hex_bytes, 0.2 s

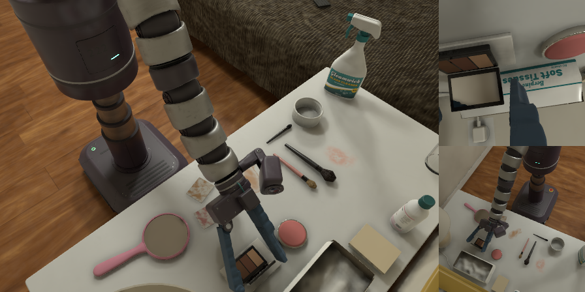R 128 692 203, 53 56 -63, 77 0 64, 100. Camera 745, 0 81 59, 100 0 0

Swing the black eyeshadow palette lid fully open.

80580480080678D800238
